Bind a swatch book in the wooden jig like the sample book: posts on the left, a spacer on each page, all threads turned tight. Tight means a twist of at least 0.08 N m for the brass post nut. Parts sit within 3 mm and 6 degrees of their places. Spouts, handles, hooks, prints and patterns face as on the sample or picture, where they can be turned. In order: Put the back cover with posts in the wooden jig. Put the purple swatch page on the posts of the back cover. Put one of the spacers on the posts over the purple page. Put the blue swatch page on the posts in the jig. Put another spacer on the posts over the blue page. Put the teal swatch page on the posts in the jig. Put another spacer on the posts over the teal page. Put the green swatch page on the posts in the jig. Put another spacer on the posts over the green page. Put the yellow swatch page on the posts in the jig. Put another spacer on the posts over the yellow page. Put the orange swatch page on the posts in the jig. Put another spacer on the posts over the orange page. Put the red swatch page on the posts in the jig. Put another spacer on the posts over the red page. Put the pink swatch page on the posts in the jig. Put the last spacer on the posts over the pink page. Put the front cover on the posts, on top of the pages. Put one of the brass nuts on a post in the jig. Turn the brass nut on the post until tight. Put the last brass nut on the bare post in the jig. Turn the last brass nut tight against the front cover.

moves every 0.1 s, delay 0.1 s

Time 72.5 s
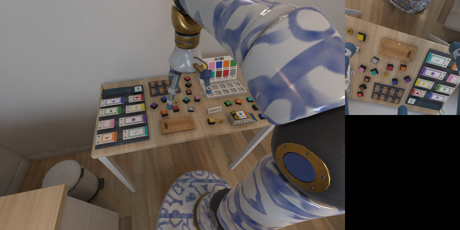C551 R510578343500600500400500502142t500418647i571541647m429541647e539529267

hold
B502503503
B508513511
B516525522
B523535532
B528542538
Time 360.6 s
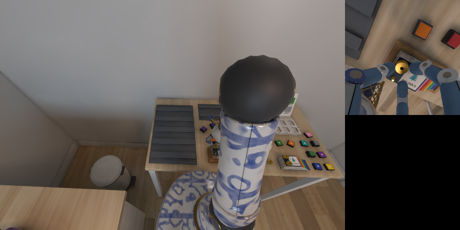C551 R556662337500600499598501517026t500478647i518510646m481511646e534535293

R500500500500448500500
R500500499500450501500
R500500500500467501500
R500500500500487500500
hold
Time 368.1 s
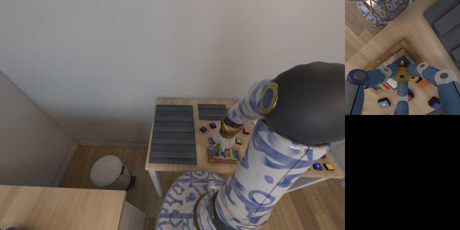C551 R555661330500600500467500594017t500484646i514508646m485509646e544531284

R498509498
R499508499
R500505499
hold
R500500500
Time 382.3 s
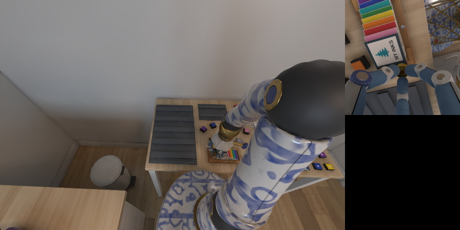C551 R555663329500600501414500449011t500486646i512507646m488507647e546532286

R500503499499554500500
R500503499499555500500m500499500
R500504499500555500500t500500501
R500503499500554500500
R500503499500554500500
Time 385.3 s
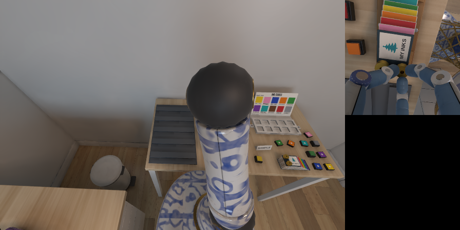C551 R555664329500600500459500409011t500486646i512507647m488506647e520537293

Rm501500500
Ri499502499
R500497500m501500499
R499493500
R499492500500489500500i500500501m501500500
R500496500500468500500t500501500i501499501m500500501
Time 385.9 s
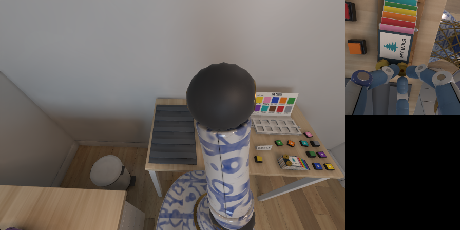C551 R555662329500600500462500408011t500486647i511508646m489506646e521536290

R501499500500453500500t500501499
R500500500500450500500
R500500500500449500500
R500500500500448500500
R500499500500449500500
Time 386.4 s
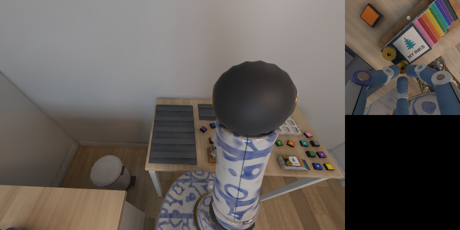C551 R555661329500600500548500412010t500487646i512507647m489507647e531533287

R500499500500449500500
R500500500500449500500
R500500500500449500500
R500500500500450500500
R500500500499450500500
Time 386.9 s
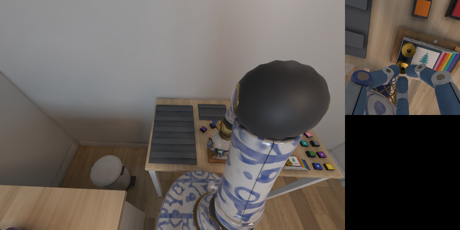C551 R555661329500600500600500492010t500487646i512507647m489507647e536532285

R500500500499449500500
R500500500500449501500
R500500500500450501500
R500500500500449500500m499500500
R500500500500449500500
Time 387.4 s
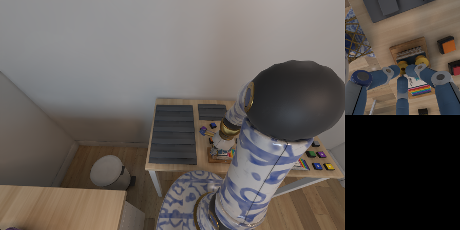C551 R555661329500600500563500578010t500487646i512507647m489507647e539532285

R500500499500448500500
R500500500500449500500
R500500500500449500500
R500500500500449500500
R500500500500449500500
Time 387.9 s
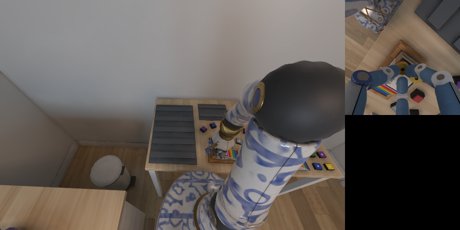C551 R555661329500600500469500595011t500487646i512507647m488507647e542531284

R500500500499449500500
R500499500499449500500
R500500500500449500500
R501500500500449500500
R500500500500448500500
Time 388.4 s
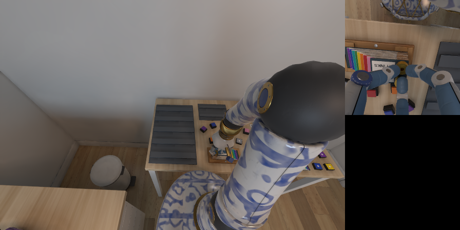C551 R555661329500600500404500527011t500487646i512507647m488507647e543531284

R500500500500449500500
R500500500500450500500
R500500500500449500500
R500503500500461500500
R500509500500481500500
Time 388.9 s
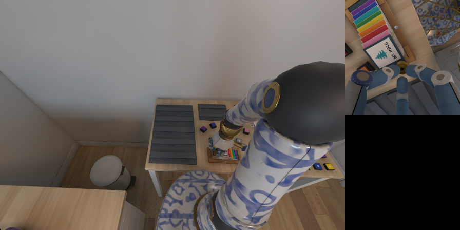C551 R555661329500600500423500436011t500487646i512507647m488507647e545532284

R500510500
hold
R501503499i500499500
Rt500499500
hold
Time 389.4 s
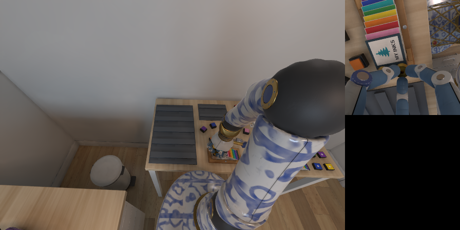C551 R555664329500600500430500429011t500487646i511507647m488507646e545532286

R500503500500513500500t500499501
R500503500500534500500m501501500
R501503500500548500500
R501503500500553500500
R500503499500553500500
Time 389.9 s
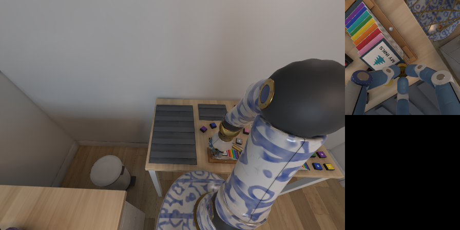C551 R555664329500600501401500484011t500487646i512507647m489508646e544532286

R500504499499554500500
R500503499499553500500t500498501m500499501
R500503499500552500500
R500504499500553500500
R500504499500553500500m499498501
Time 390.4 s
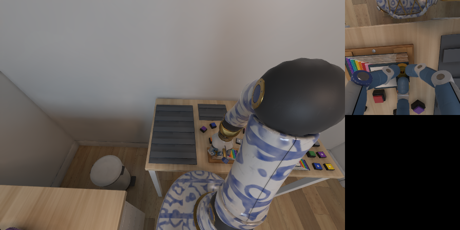C551 R555664329500600500433500574011t500487647i512507647m489508647e542532287

R500503499500554500500
R500503499499554500500
R500503499499553501500m499498500
R500503499500553501500
R500503498500553500500i499501500
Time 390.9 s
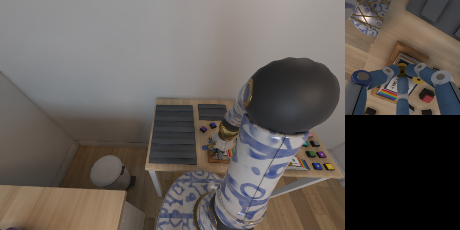C551 R555664329500600500527500596011t500486647i512506647m489507646e539533288

R499503498500553500500
R499503499500553500500m498498500
R499503499500553500500
R499503499500553500500
R499503499500553500500m499498501
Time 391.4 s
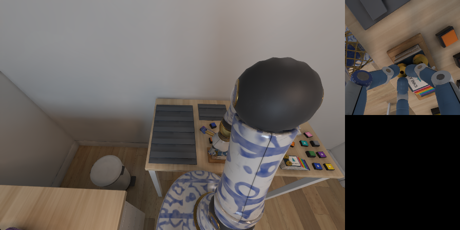C551 R555664329501600500595499530011t500487647i512507646m488507646e535533289

R499503499500554501500t500498500
R499503499500553501500
R499503500500553500500
R499502500500553500500
R499503500500553500500
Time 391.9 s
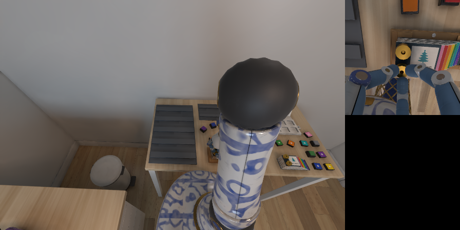C551 R555664329500600500576500435012t500485646i512507646m488507646e529534291

R499503500500553500500t500500501
R499502501500554500500
R499502501500553500500t500502499i496498498m503498499
R499503501500554500500t500505497i493496496m507496496
R500503501500554499500t500506497i492495496m508495496
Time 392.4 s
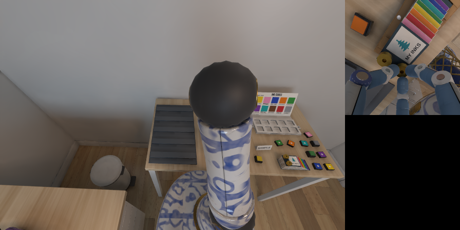C551 R555664329500600500487500401009t500487646i511506646m489507646e519538294

R500502501500541499500t500506498i492495496m508495496
R500502501500519500500t500506497i490494495m509494495
Rt500507497i489494495m510493495
Ri489493494m511493494
Ri490494495m510493495
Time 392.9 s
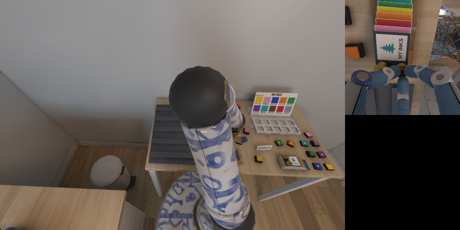C551 R555664329500600499452499412008t500488646i510506646m490507646e513540295

R500500501t500506497i491495495m509494495
Rt500502499i496497498m504497498
Rt500498500i501501500m499500500
Rt500496501i503502501m497501501
R501498500i504502501m496501501
R500493500i504502501m496501501
R500492500i502501500
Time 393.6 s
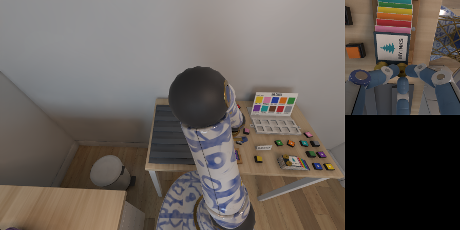C551 R555663329500600499452500412013t500485646i512507647m488507646e513540295

Rm499500500
R500499500i499500500
Rm501500500
hold
R500500500500489500500t500502499i498498499m503499499
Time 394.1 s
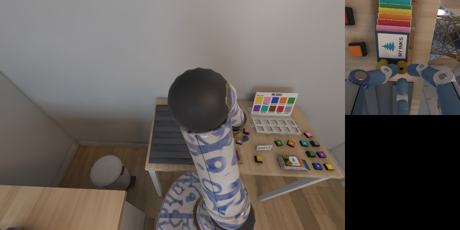C551 R555661329500600500452500412016t500484647i514508647m486508647e513539293

R500500500500468500500t500508496i490494494m510494494
R500500500500454500500t500503499i496498498m504498498
R500500500500450500500t500507497i491495495m509495495
R500500500500450500500t500511494i486492491m514492491
R500500500500450500500t500513493i484491489m516491489
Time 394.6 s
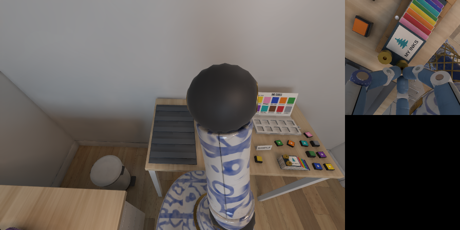C551 R555661329500600500521499402000t500491644i506504643m494504643e524535289

R501500500500449500500t500495503i506504504m494504504
R501500500500450501500
R500500500500449501500
R500500500500449500500
R500499500500450500500
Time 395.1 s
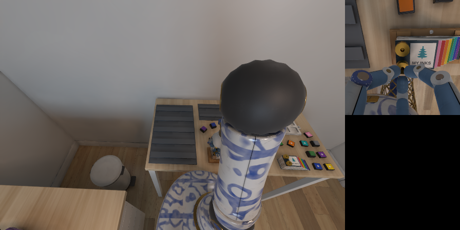C551 R555661329500600500593500463010t500487646i511506646m489506646e532533287

R500499500500449500500
R500500500500449500500
R500500500500450500500
R500500500500449501500
R500500500500450501500
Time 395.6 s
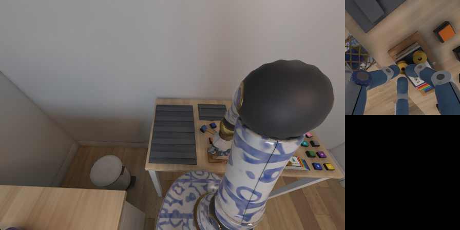C551 R555661329500600500582500557011t500487646i512507647m488507647e537532285

R500500500500450500500
R500500500500450500500
R500500499499450500500
R500500500500449500500
R500500500500449500500
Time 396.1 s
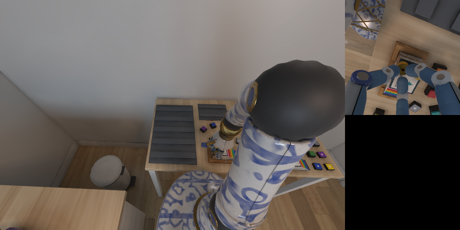C551 R555661329500600500500500600011t500487646i512507647m488507647e540532285

R500499500500449500500
R500499500500449500500
R500500500500449500500
R500500500500450500500
R501500500500450500500
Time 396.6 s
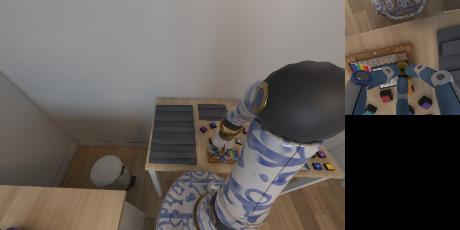C551 R555661329500600500416500555011t500487646i512507647m488507647e542531284

R501500500500450500500
R500500500500449500500
R500500500500449500500
R500500500500450500500
R500503500500462500500
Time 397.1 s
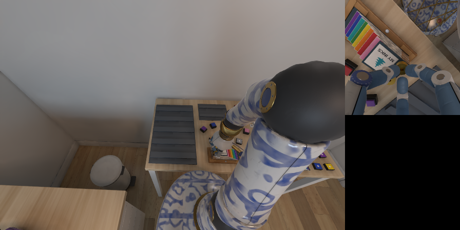C551 R555661329500600500407500462011t500487646i512507647m488507647e544531284

R500509500500481500500
R500510500
hold
hold
R500503500500504500500
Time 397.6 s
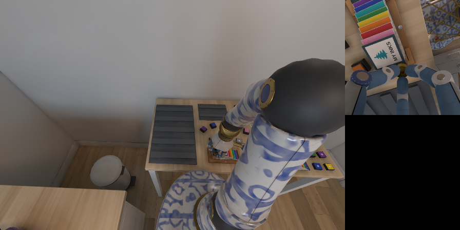C551 R555664329500600500421500439011t500487646i512507646m488507646e545532287

R500503500500522500500t500499501
R500503499500542500500
R500503499500550500500
R500503500500552500500
R500504500499553500500
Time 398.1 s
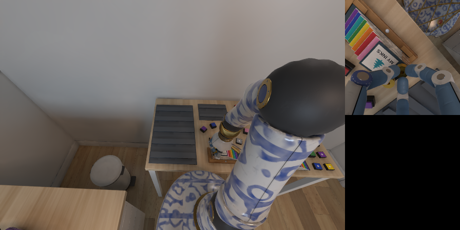C551 R555664329500600501400500496011t500487646i512507646m488507646e543532287

R501503500499552500500
R501503499500552500500m499499501
R500503499500552500500t500498501
R500503499500552500500i499500501m499498501
R500503499500552500500
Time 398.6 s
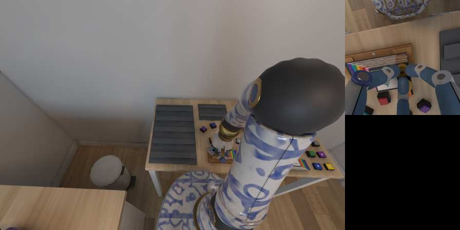C551 R555664329500600500441500581011t500487647i512507646m489508646e541532287

R500503499499553500500
R500504499499552500500m499497501
R500504499500552500500
R500503498500552500500
R500503498499552500500
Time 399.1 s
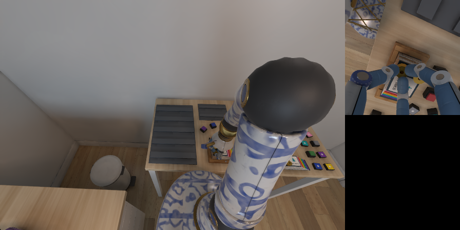C551 R555664329500600501535499594011t500486647i512506647m489507647e538533288

R500504499499552500500m498497500
R500503499500552500500t500500499i499501500
R499503498500552500500t500501499m498498500
R499503498500552501500
R499503498500551501500
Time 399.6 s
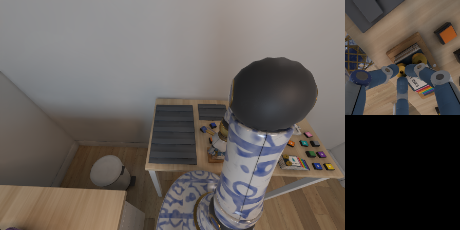C551 R555664329501600500597499523011t500485647i512506647m488507647e533533289

R499503499499552500500t500501500
R499503499499553500500i500502501
R498503499500552500500t500501500
R499503499500552500500t500501500
R499502499500552500500
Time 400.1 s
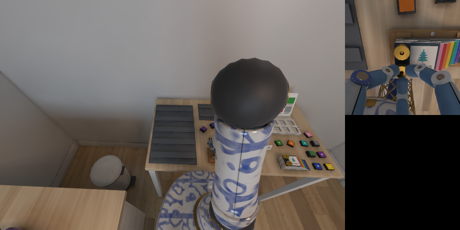C551 R555664329500600500573500432011t500486647i512507646m488507646e526535292

R499502500500552500500
R499503500500552500500t500501500m499499501
R499503500500553500500
R499503500500553500500
R500503501500549500500t500501500
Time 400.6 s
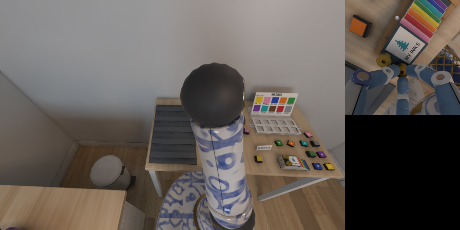C551 R555664329500600500485500401011t500487646i512508647m489508646e514540295

R500503501500531500500t500499500
Rt500498501i499500499
Rt500497501i498500499
R500502500500501500500t500497502
Rt500496502m500499499
R500500500500500500500t500493502i500501499m498500499
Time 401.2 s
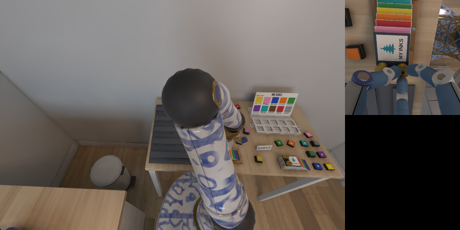C551 R555664329500600500450500413011t500489645i513508647m487507647e510542296

R500498500t500485502i506504499m492504499
R500496501500498500500t500484501i508504499m491505499
R500497501500480500500t500494500i506503500m495504500
R500499500500460500500t500501500m499502501
R500500500500452500500i500500501
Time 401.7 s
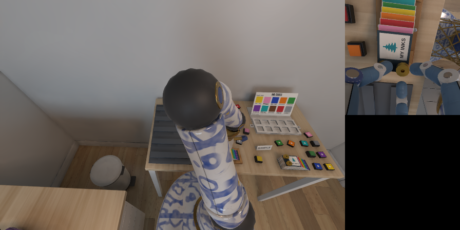C551 R555663329501600500471500404031t500475647i519511646m480511646e515539294

R500500500500451500500m501500500
R500500500500452500500t500501500
R500500500500451500500
R500499499500450500500
R500499500500451500500
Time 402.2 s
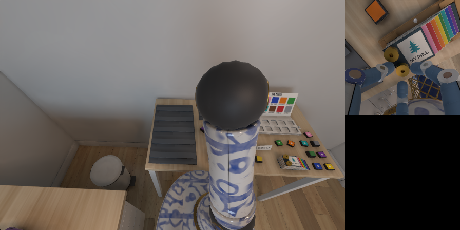C551 R555663329501600500561500421028t500478647i519511647m481511646e526535290

R500500500499452500500
R500500500499455500500
R500500500500472501500
R500500500500491501500
R500500500500499500500
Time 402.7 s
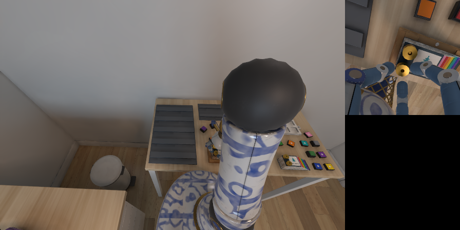C551 R555663329500600500598500481028t500478647i519511647m481511646e532533289

hold
hold
R500503500
R500507500
R501508499
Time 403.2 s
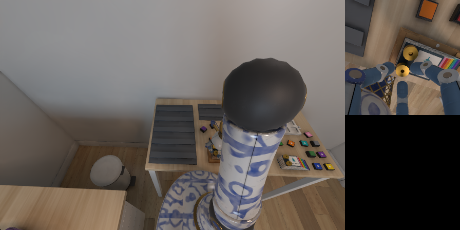C551 R555664329500600500598500481028t500478647i519511647m481511646e531534291

R500507499
R500503500
hold
hold
Rt500504500i497498500m502499500
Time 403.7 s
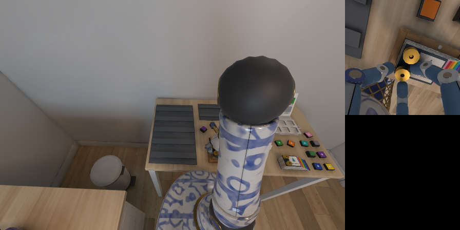C551 R555666329500600500598500481028t500478647i519511647m481511646e531535292

Rt500506500i495497500m504498500
Rm504498500
Rt500502499m504498500
Rt500505497i494496497m505497497
Rt500511494i487492492m511494493
R500501500t500515493i483489489m516491490
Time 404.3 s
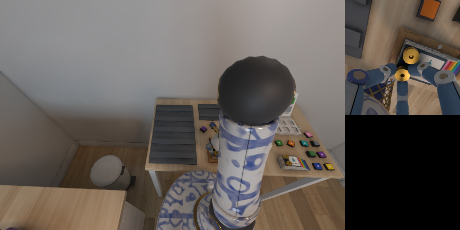C551 R555666329500600500598500481018t500482646i515509647m485508646e531535292

R500501500t500511495i487492492m511494494
R500501500t500511495i487492492m512494494
hold
R500501500t500512495i486491492m513493493
Rt500514493i484490490m515492491
Rt500515493i482489489m517491490
Rt500516492i481488488m518490489
R500501500500502500500
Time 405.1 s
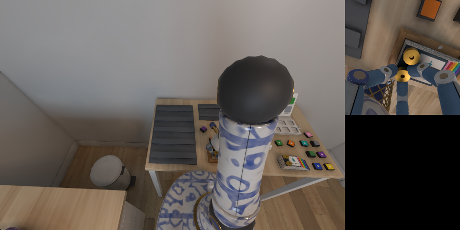C551 R555667329500600500598500481016t500484646i514508645m486508645e531535293

R500502500500507500500
R500502500500510500500
R500502500500512500500
R500502500500512500500
R500502500500512500500
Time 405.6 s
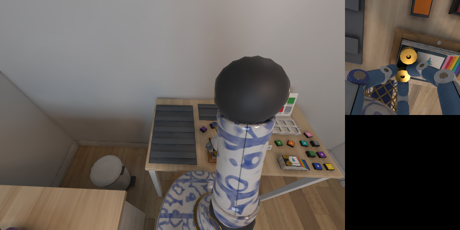C551 R555667329500600500593500464016t500484646i514506645m487509645e530535293

R500502500500512500500i480491489m516488490
R500502500499512500500
R500502500499512500500i480494490m516487490
R499502499500512500500
R499502499500512500500i479496490m515485489
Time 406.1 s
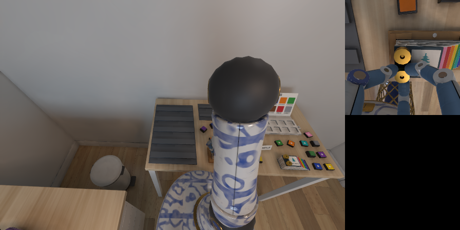C551 R555667329501600500583500444015t500484646i514504645m488511645e528536294

R500502500500512500500
R500503500500511500500i478498490m514483489
R500500500500499500500
Ri477500490m512481490
R500500500500499500500
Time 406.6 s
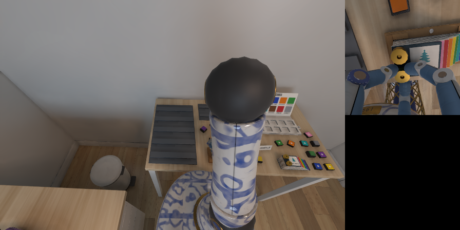C551 R555667329501600500579499438015t500484646i514504645m488511645e527536294

Ri477501490m513481489
hold
Rt500514492i480498490m514484489
Rt500507497i491499496m506493496
Rt500499500i501500500m500500501
Rm499500500
Rt500498500i501501500m498500500
Rt500498500i501502500
Rm498500500
hold
Ri501502501
Rm501500500
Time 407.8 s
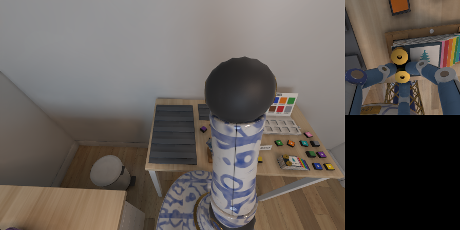C551 R555667329501600500578499438022t500481646i517504645m484513646e527536294

Ri501503501
R500497500
R500493500
R500489500i501500500
R500487500t500499500m500499500
R500491500i501502500m498499500
